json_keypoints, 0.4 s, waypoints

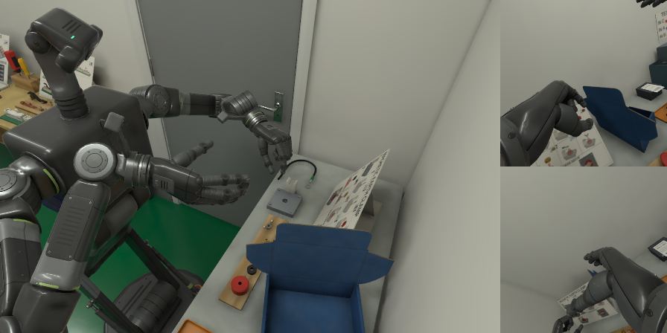R 423 -16 565, 40 90 -13, 90 -42 -14, 96, tips 15 -12 123, 21 106 124, 4 106 125, -13 107 122, -28 104 102. L 442 219 369, 41 -41 -81, -84 18 -52, 15, tips 15 -26 125, 15 -67 126, 6 -44 74, -10 -41 66, -21 -39 60. Base. Camera 678 -413 962, -34 67 -66, 89 45 0
{"right": {"points": [375.0, -124.8, 581.1, 371.5, 8.1, 572.8, 475.5, -40.7, 557.1], "thumb": [14.9, -12.1, 123.1], "index": [21.1, 105.6, 124.2], "middle": [3.9, 106.3, 125.3], "ring": [-12.5, 106.7, 121.6], "little": [-28.2, 104.3, 102.2]}, "left": {"points": [392.5, 268.2, 466.4, 427.5, 222.3, 359.8, 456.6, 215.9, 377.8], "thumb": [14.8, -25.6, 124.6], "index": [15.5, -67.3, 125.6], "middle": [6.2, -43.6, 74.3], "ring": [-9.9, -40.5, 66.2], "little": [-21.4, -39.1, 60.0]}, "base": [0.0, 0.0, 0.000]}

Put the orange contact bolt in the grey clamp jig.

{"right": {"points": [374.9, -124.7, 581.0, 371.4, 8.3, 572.7, 475.5, -40.6, 557.0], "thumb": [14.9, -12.0, 123.1]}, "left": {"points": [408.2, 197.1, 336.6, 418.7, 183.1, 216.6, 445.0, 162.4, 226.4], "thumb": [14.6, -25.8, 124.7], "index": [15.3, -67.8, 125.7], "middle": [6.2, -43.5, 74.3], "ring": [-9.9, -40.6, 66.3], "little": [-21.1, -39.1, 60.1]}}
